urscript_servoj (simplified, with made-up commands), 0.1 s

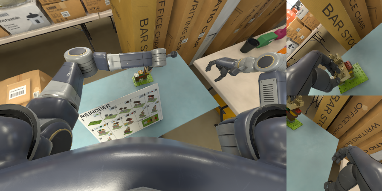R joints 90 56 -73 99 70 -75 -22, 443 -399 1018, 0 0 -100, 94 34 0, 61, tips 15 8 124, 24 85 126, 6 84 125, -10 40 66, -21 39 59. L joints 1 72 -92 77 34 -92 99, 529 -34 973, 3 3 -100, -94 -34 -4, 7, tips 14 -33 124, 25 -54 126, 7 -56 126, -10 -43 56, -22 -42 51. Torso joints 671. Base. Head 0 66. Camera 93 -2 1509, 40 0 -91, 0 -100 0
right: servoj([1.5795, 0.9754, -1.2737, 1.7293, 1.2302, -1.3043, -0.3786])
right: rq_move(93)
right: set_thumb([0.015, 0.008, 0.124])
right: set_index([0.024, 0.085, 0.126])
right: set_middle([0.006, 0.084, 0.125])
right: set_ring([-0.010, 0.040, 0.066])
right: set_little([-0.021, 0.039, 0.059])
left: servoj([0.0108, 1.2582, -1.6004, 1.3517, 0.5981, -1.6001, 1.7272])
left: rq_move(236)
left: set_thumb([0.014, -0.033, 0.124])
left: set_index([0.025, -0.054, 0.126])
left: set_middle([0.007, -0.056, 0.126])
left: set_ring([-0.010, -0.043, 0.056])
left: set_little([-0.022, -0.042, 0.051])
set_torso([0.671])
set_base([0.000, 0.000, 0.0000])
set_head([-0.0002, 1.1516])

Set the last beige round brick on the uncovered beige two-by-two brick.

right: set_thumb([0.015, 0.009, 0.124])
right: set_little([-0.021, 0.039, 0.060])
left: servoj([0.0123, 1.2547, -1.6028, 1.3530, 0.5949, -1.5984, 1.7293])
left: rq_move(255)
left: set_thumb([0.015, -0.044, 0.121])
left: set_index([0.022, -0.047, 0.123])
left: set_middle([0.007, -0.051, 0.124])
left: set_little([-0.021, -0.041, 0.051])
set_base([0.000, 0.000, 0.0003])
